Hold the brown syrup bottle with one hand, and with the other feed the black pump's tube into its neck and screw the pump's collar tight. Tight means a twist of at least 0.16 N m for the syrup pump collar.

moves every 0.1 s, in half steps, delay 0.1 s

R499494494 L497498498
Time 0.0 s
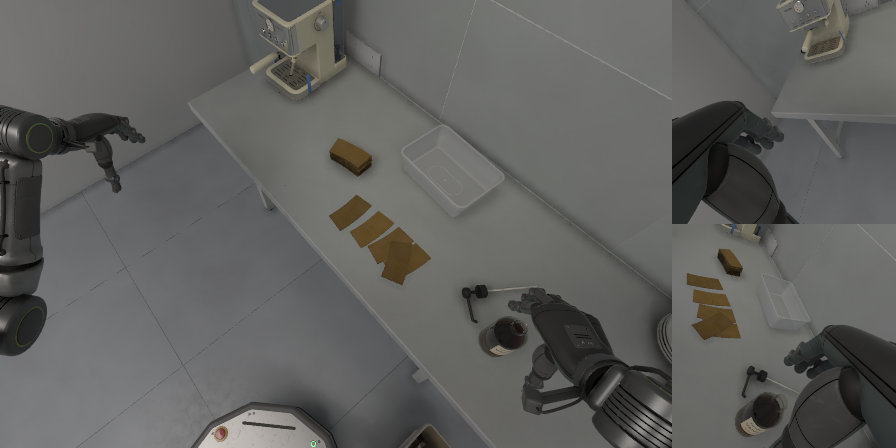C561 R572666280500600500509500600114t518487647i525624648m505625649r485625645l467623622e596564188 L375666381500600500491500400114t518513647i525376648m505376649r485375645l467377622e347659289

hold
Li501500500r500513501l500503501
R498496496 Li502500500m501500500r500549492l502526508
Li503500500m502500500r502570465l507563495
L499498497m503500500r503559437l509571462
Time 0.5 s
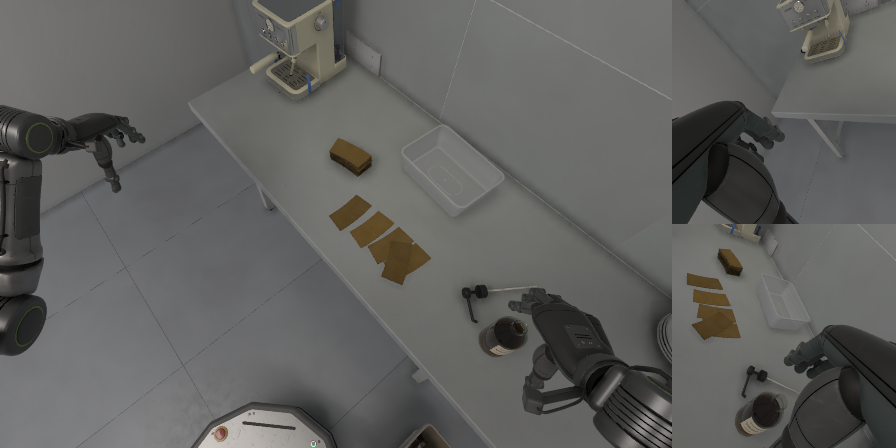C561 R572666280500600499509500600114t518487647i525624648m505625649r485625645l467623622e596563188 L375666381500600500491500400114t518513647i526376649m505376649r485395645l467385626e347659289

Lm502500500r502527445l506546446
Lr501505470l502513457
Ll500500483
Ll501500497
Ll501500498
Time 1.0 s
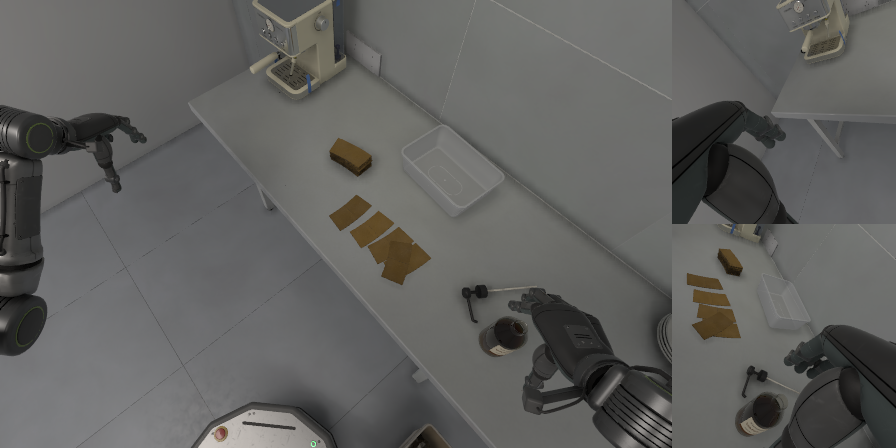C561 R572667280500600500509500600114t518487647i525624648m505625649r485625645l467623622e596564188 L375666381500600500491500400114t518513647i528376648m508376649r488453579l475455575e347659289

Ri501500500r500488501l500497501
Ri502500500m502500500r500451492l502474508
Ri503500500r502430465l507437495 Ll500499498
Rm502500500r503441437l509429462
Rr503473445l506454446
Rm501500500l502487457
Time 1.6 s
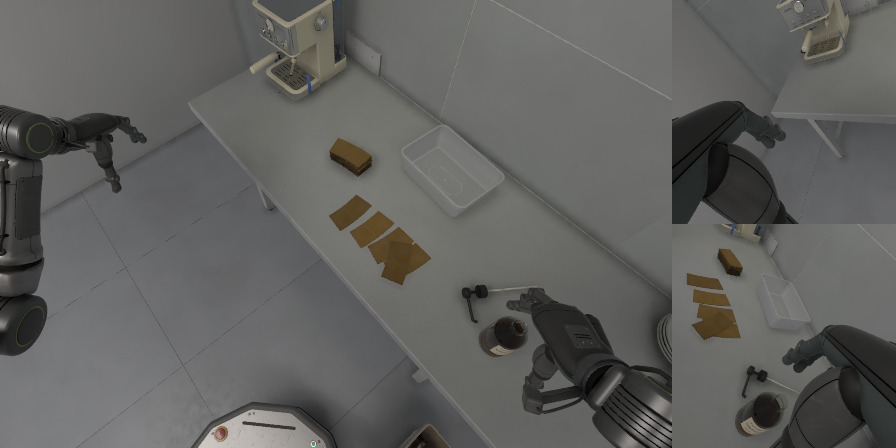C561 R572667280500600500509500600114t518487647i528624648m507625649r488548596l474549603e596564188 L375666381500600500491500400114t518513647i528376648m508376649r488453579l475454572e347659289

Rl500500483
Ri500499500r500500498l500501493
R504498505t500503501i500494501m500496500
R511502517500498500500t500507501i500491501m500493500r500500499
R514508529497498501500t500510501i500489500m500490500
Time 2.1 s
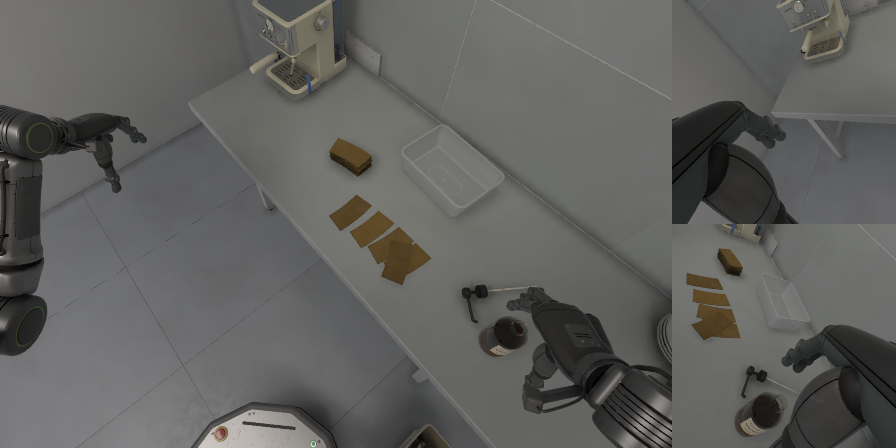C561 R573667280500600500509500600114t518489647i528620649m508622649r488548579l474546572e596565187 L375666381500600500491500400114t518513647i528376648m508376649r488453579l475454571e347659289

R515512536497496501500t500511500i500490500m500489500
R518518548496494502500t500510500i500490500m500489500
R525522564496494502500t500510500i500490500m500489500
R530528578495492504500t500511500i500489500m500490500
R535532593495490504500t500511500i500491500m500489500
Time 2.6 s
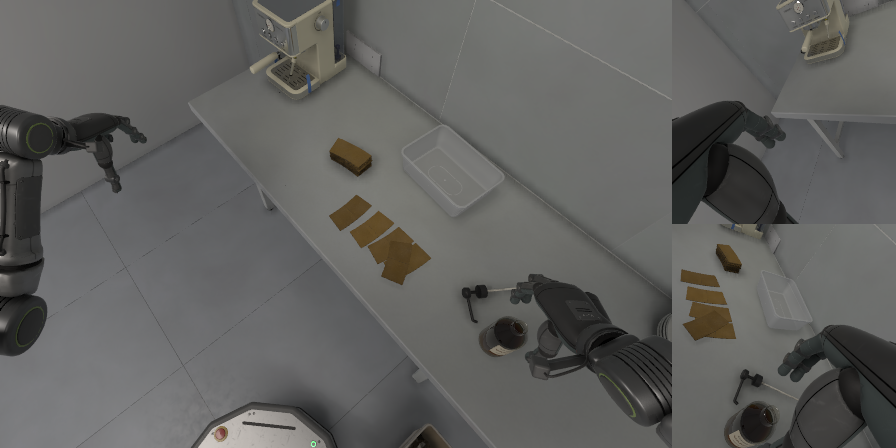C561 R577670290499600497506503600081t518505648i528602649m507605649r488548579l474546571e596590184 L375666381500600500491500400114t518513647i528376648m508376649r488453579l475454571e347659289

R540538603492490504500t500509500i500496500m500495500
R544540611492488504500t500503500i500498500m500495500
R545544614492488504500t500503500i500499500
R540552606493488503500t500504500i500496500m500496500r500500499l501501499
R536562594492490502500t500499500i500499500m500499500r500501500l501500500
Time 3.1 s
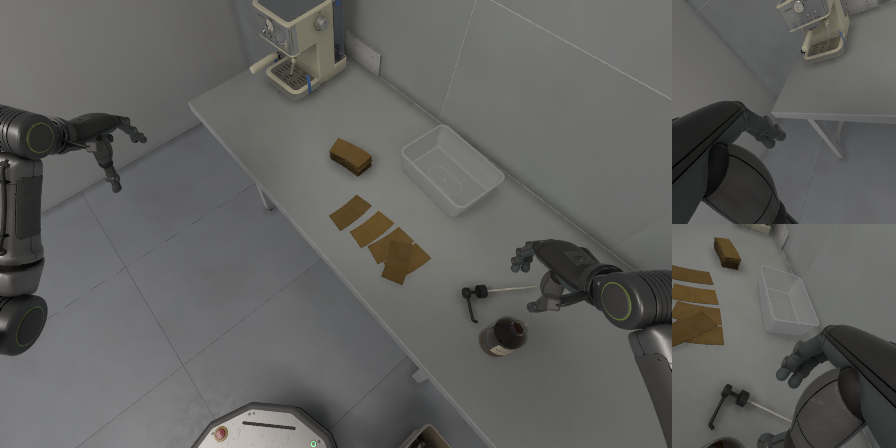C561 R586678309495600491499509600063t518515648i528596649m507596649r488548579l474546571e589623203 L375666381500600500491500400114t518513647i528376648m508376649r488453579l475454571e347659289

R529574572492490502500t499500500
R522584553492490502500t500499500
R515590532493490500500
R509590516496492499500
R504580505496494499500
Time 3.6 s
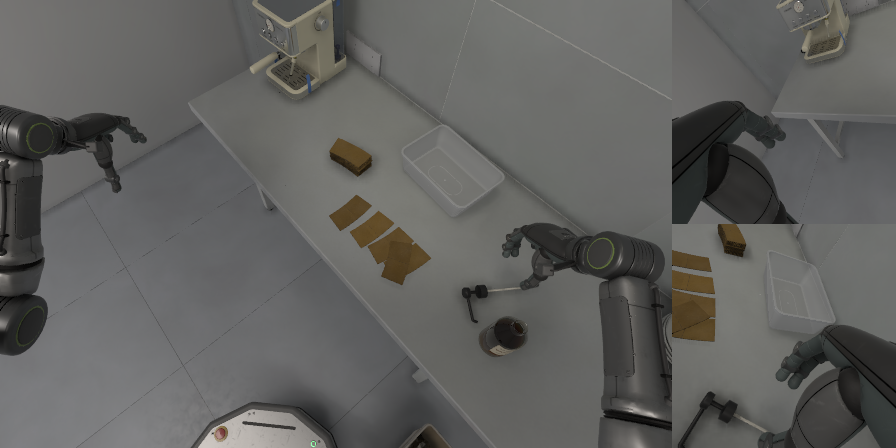C561 R591695325492598484490515598061t518516648i528595649m507595649r488548579l475546571e579638226 L375666381500600500491500400114t518513647i528376648m508376649r488453579l475454571e347659289

R503566499497496501500
R501542498498496499500
hold
hold
R499498497
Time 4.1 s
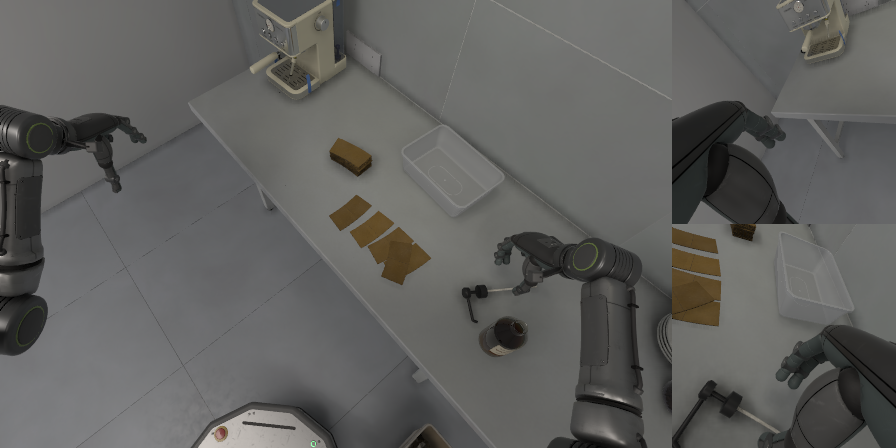C561 R592706325492598482487517598061t518516648i528595649m507595649r488548579l475546571e574643231 L375666381500600500491500400114t518513647i528376648m508376649r488453579l475454571e347659289

L497498498
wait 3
R498494496
R496494495
hold
hold
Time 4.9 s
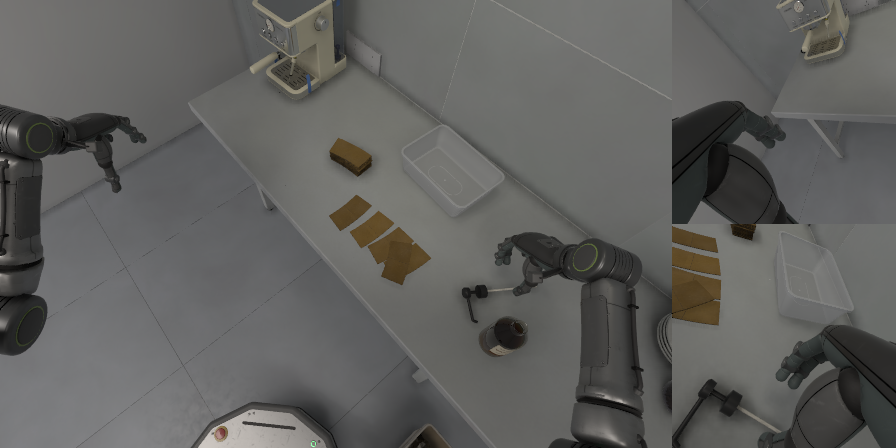C561 R592706325493598482487517598061t518516648i528595649m507595649r488548579l475546571e574643230 L375666381500600500491500400114t518513647i528376648m508376649r488453579l475454571e347659289

hold
R498524496500502500500t500502500i500498500m500498500
R496550492t500505500i500495500m500495500
R493572488t500508500i500492500m500492500
R492574487t500510500i500490500m500490500
R493564488t500511500i500494500m500495500
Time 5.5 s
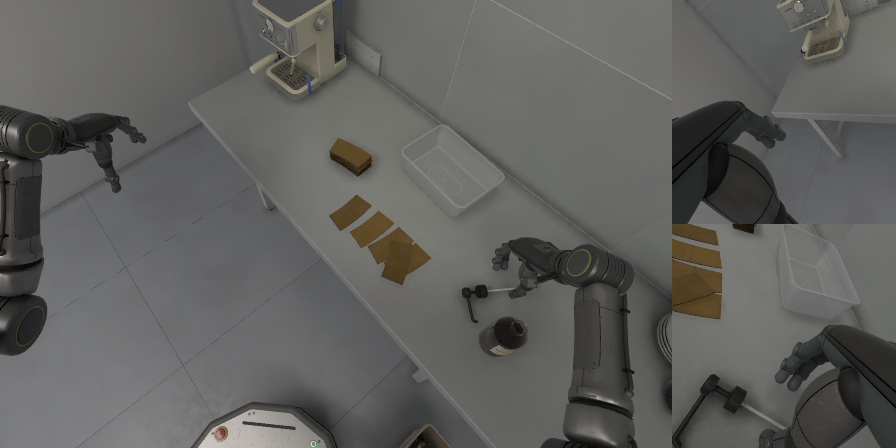C561 R592713324492598482488517598052t518520648i528590649m507590649r488548579l475546571e572646231 L375666381500600500491500400114t518513647i528376648m508376649r488453579l475454571e347659289

R493548488t500504500i500494500m500495500
R496528492t500504500m500496500
Rt500503499i500497499m500497499l500500499
Rt501512497i500494498m500494498r500500497l500501497
R497498498498500499500t500501500i500499500m500499500r500499500l500501500
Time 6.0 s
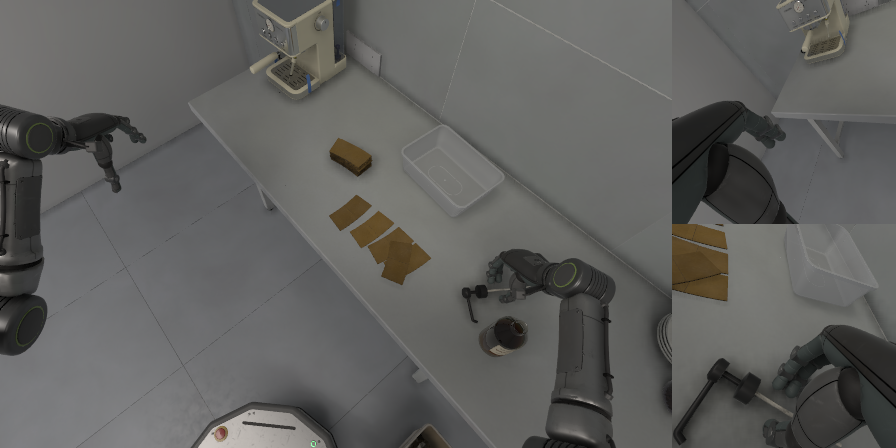C561 R591723323492598482488517598033t518530648i528581649m507581649r488548579l475546571e568650231 L375666381500600500491500400114t518513647i528376648m508376649r488453579l475454571e347659289

Rt500505499i500497500m500497500r500500499l500500499
Rt499495501i500503501m500502501r500500502l500500501
Rr500500501
Rt500499501i500498501m500498501
Rt500503500i500496500m500496500
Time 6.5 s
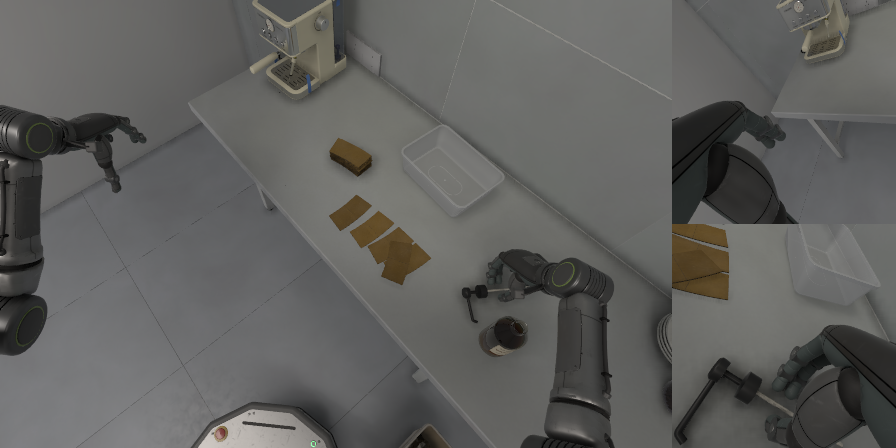C561 R591723322493598481488518598027t518534647i528579649m507579649r488548578l474547570e568650231 L375666381500600500491500400114t518513647i528376648m508376649r488453579l475454571e347659289

Rt500504500i500495500m500495500
Rt500504500i500494500m500495500
Ri500495500m500495500
Rt500503500i500494500m500495500
Rt500503500i500494500m500495500
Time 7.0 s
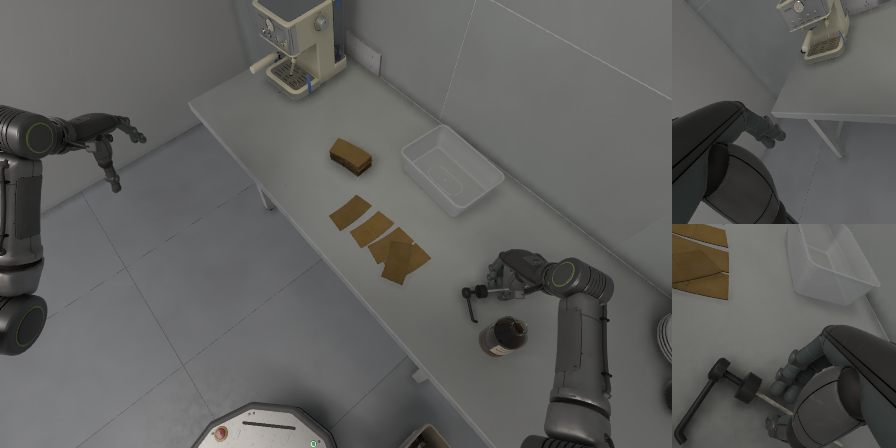C561 R591723322493598481488518598018t518537648i528572650m507573649r488548579l474547570e568650231 L375666381500600500491500400114t518513647i528376648m508376649r488453579l475454571e347659289

Rt500504500i500494500m500495500
Ri500494499m500495500
Rt500504500i500494499m500495500
Rt500504500m500495500
Rt499504500i500497500m500496500
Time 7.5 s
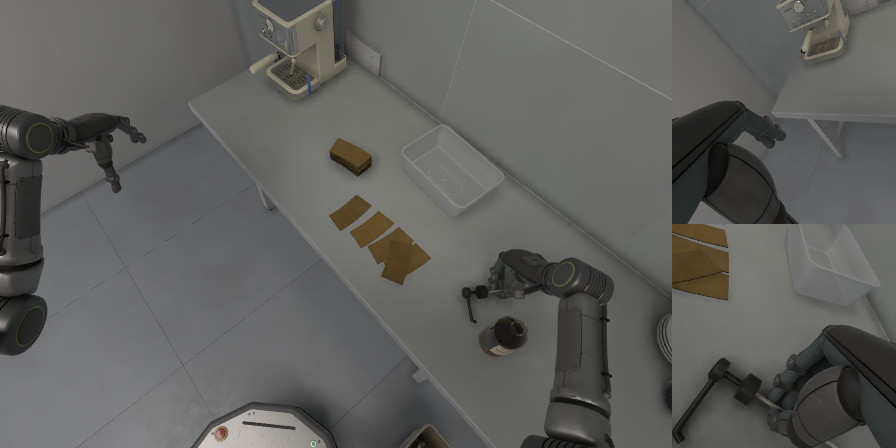C561 R591723322493598481488518598005t518542648i528563649m507565649r488548579l474547570e568650231 L375666381500600500491500400114t518513647i528376648m508376649r488453579l475454571e347659289

Rt500503499i499499499m500499499
Rt501510496i498495498m500497497r500500497l501500498
Rt502517494i498492497m499493496r500500496l501500497
Rt502518494i498491497m499492496
Rt501514495r500500496l501501497
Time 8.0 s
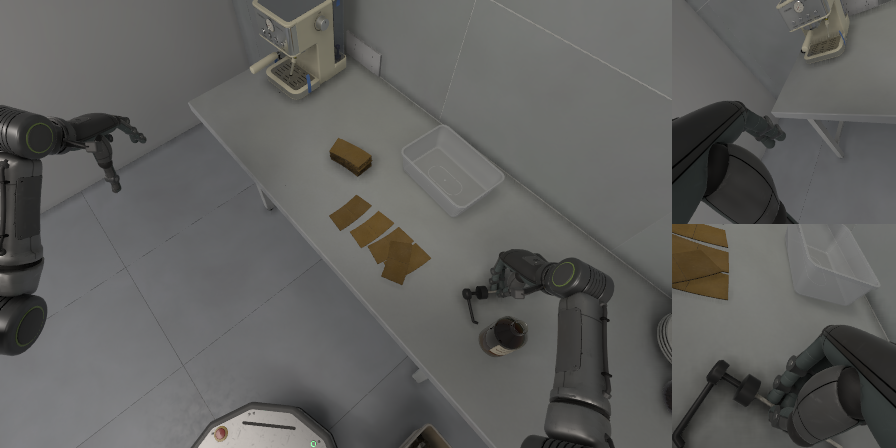C561 R591723322493598481488518598000t518545647i528562649m507562648r488548576l475547569e568650231 L375666381500600500491500400114t518513647i528376648m508376649r488453579l475454571e347659289

Rt501508498i499494498m500496499l501501497
Rt500502500i499497499m500499500r500500497l500500497
Rt500503499r500501498l500500499
hold
Ri500498499r499501501l500500501
R498494499 L499496497500502500500t500498501i500504501m500502500
R497472505 L506488499500508500500t500495501i500508501m500505500
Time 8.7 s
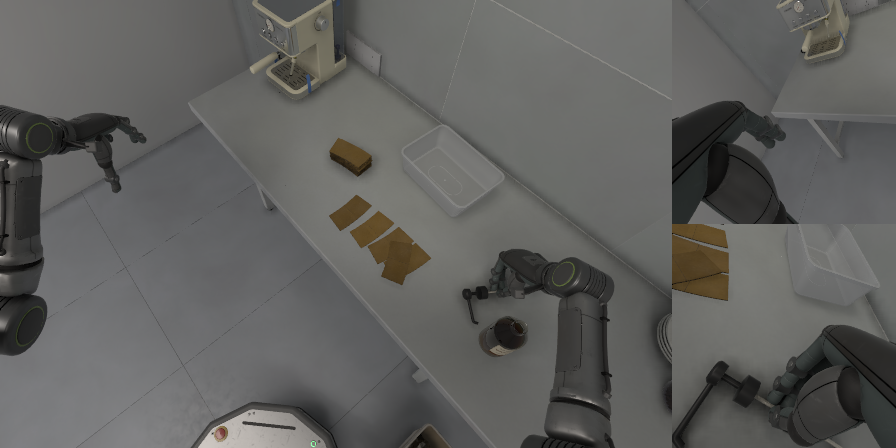C561 R591722323493598481488518598000t518544648i528561649m507562649r489548571l475548565e568650232 L375666381500600500491500400114t518513647i528376648m508376649r488453579l475454571e347659289

R494444513 L513476499500516500500t500492501i500510500m500508500
R495406518502502504500t501505499i499497499m500498499r500500501l501500501 L521462497501526498500t500490501i500510500m500510500
R497380515503504507500 L528452497501534498500t500490500i500510500m500511500
R494366506504506515500t500504499m500498499 L533446498501540498500i500510500m500511500
R482368498508510524500t500505498i499497499m500497499r500501499l500500499 L535442497500542500500i500511500m500511500
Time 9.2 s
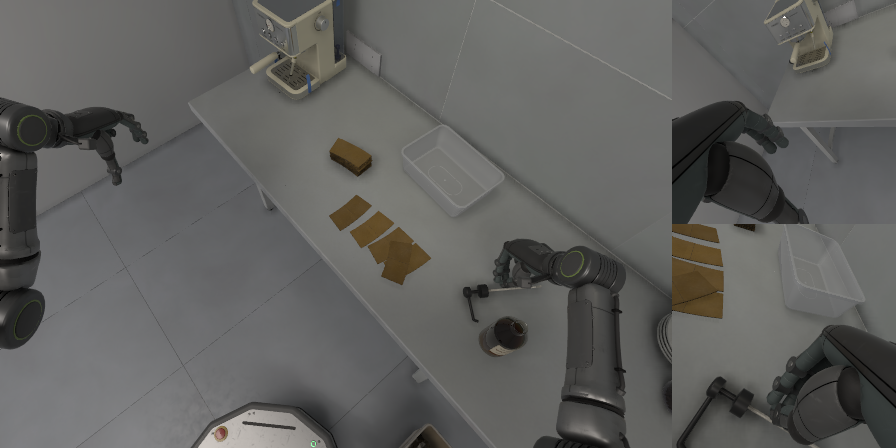C561 R590713325492598482488517598000t518548647i528560648m507560648r488548573l475548566e572646231 L378663381500600500481500402099t518504648i528389649m508386649r488453579l475454571e346657292

R452394504508512532500t501506498r500501498 L535440497500544500500t500499498i500510500m500511500
R420420519509514537500t501507498i499496499m500497499l500500498 L537438495500544500500t500495500i500511500m500511500
R391446534509514537500t501508497m500497498r500500498 L537440498500544500500t500492500i500511500m500511500
R376460542509514537500t501505499m500498499r500501497l501501497 L537440498498544499500t500490500i500505500m500511500
R369466545509514537500t500499500i500499499m500501500r500501497 L537440498499544497500t500489500i500504500m500505500
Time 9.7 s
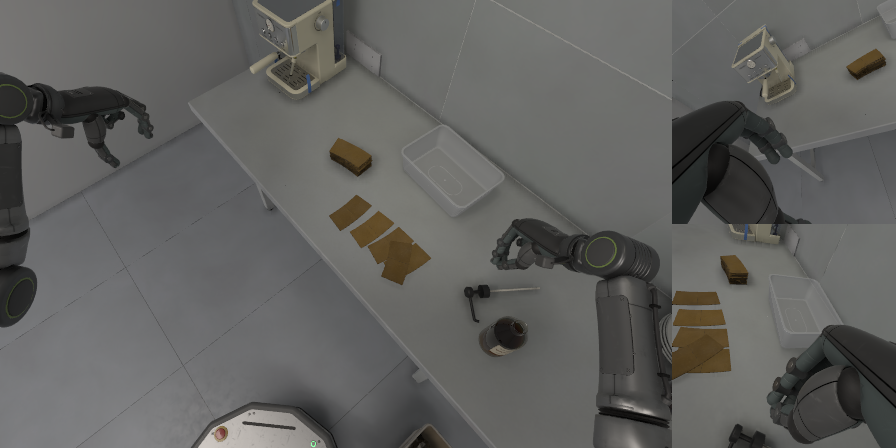C561 R579690328471595489494510599000t518549646i528560649m507559648r488549571l474548565e578640227 L386650380499600500450500414070t518494648i528408649m508405649r488453579l475454571e346649299

R366468546511516538500i500499500m500500501r500501499l501501499 L537440495499544497500t500489500i500502500m500504500
R395472536509512530500t500501500r500500501l500500501 L529452495501534498500t500489500
R435482519i500499500m500499500r500499502l500499502 L517470497t500495499i500504499m500505499r500499499l500500499
Lt500501500i500501500m500501500
Rr500500501 L499496497t500499500m500499500
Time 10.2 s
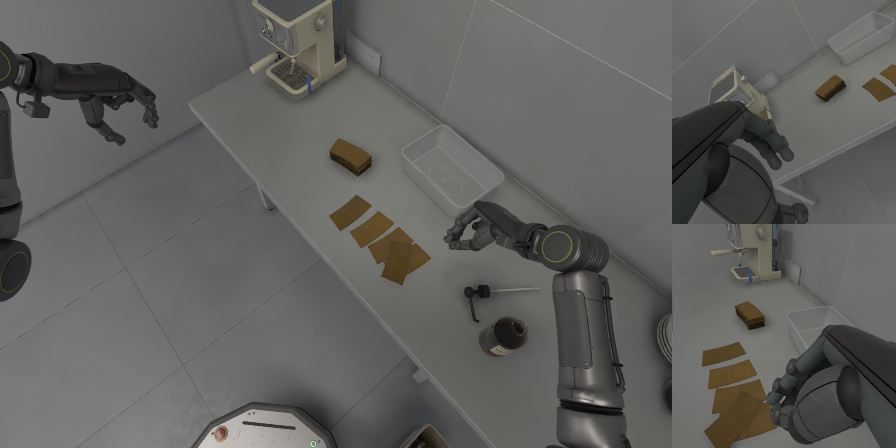C561 R555684337450587498501503600000t518547647i528560649m507560649r488550570l474548564e572647229 L393640381500600500428500430048t518478648i528413649m508413649r488452579l475454571e347640307

Lt500495500i500501500m500501500
R499498497r500500501l501500501 Lt500499500i500499500m500499500
R516508491500498493500t500497500i500505500m500505500r500500502l501500502 Lt500499500i500500499
R537520484500496486500t500486501i501513502m501516502r500498503l501499504 Li500499500
R564536473498494477500t500478501i502521501m500519500r500499506l500499505 Lt500499500i500499500
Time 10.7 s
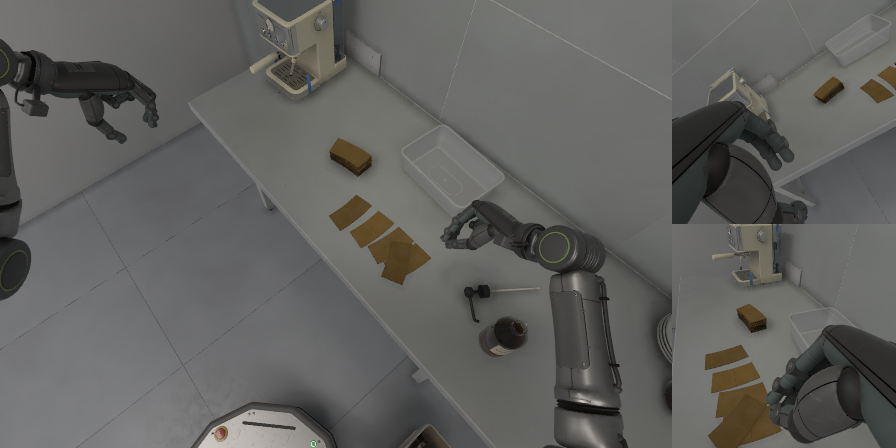C561 R555685337450586498501503600000t518547647i528560649m507560648r488549572l475548565e572647228 L394639381500600500428500431046t518477648i528413649m508413649r488452578l474454571e347640307

R581546468499492473500t500481501i500522500m500521500l500499504
R592554463499492468500t500489500i499516499m500514500
R595556462498490467500i499508499m500508500
R595556462498492467500
R591552464498492467500
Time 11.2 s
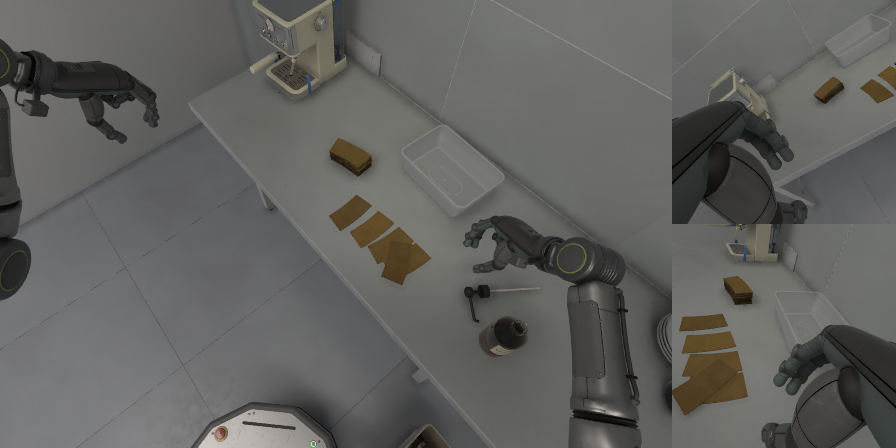C561 R572695331467594495497504600044t518525648i528587649m508586649r488548578l475546571e574645225 L394639380500600500428500431046t518477648i528412649m508413649r488452578l474454571e347640307

R581548468498492470500
R570542470499492473500
R557534475500494478500
R547526480499496483500
R530516487501498488500
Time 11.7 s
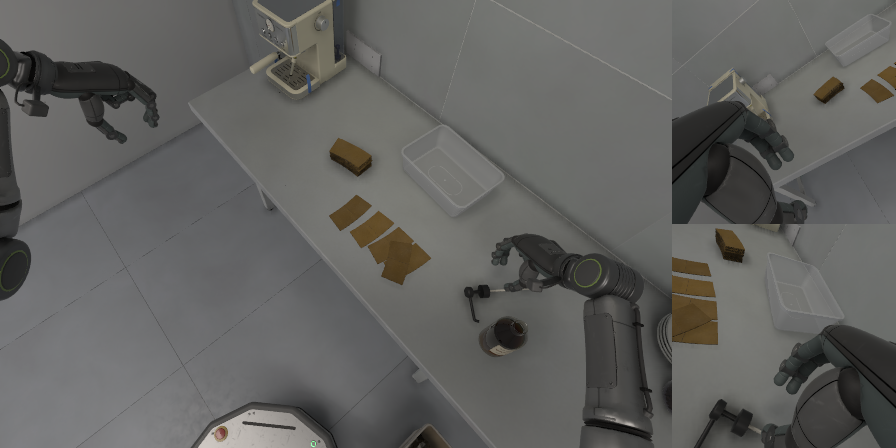C561 R589705325486599493492506599045t518524648i528587649m508587649r488548578l475546571e575644223 L394639380500600500428500430046t518477648i528412649m508413649r488452578l474454571e347640307

R516508491500498493500
hold
hold
hold
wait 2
R495522497t500504500i500497500m500497500
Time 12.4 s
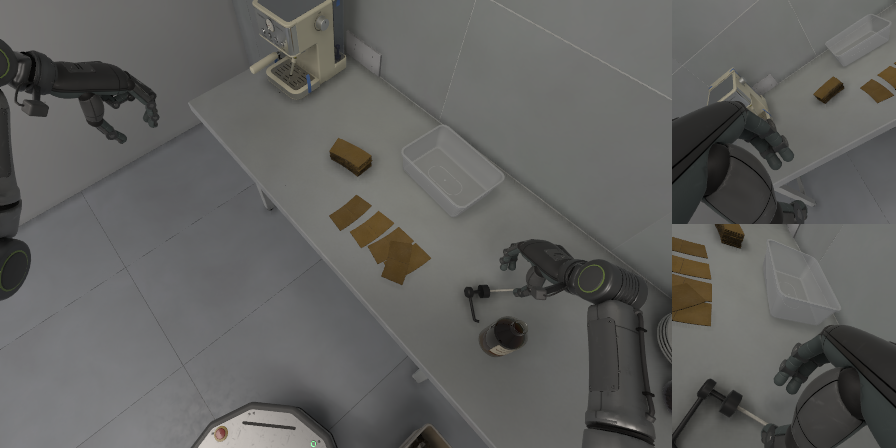C561 R594708323491599492491507599045t518524648i528587649m508587649r488548578l475546571e575644223 L394639380500600500428500430046t518477648i528412649m508413649r488452578l474454571e347640307

R493548493500502500500t500508500i500494500m500494500
R491570492t500510500i500491500m500491500
R491572492t500505500i500490500m500495500
R493560493t500504500i500495500m500495500
R493546493t500500499i500501500m500499500
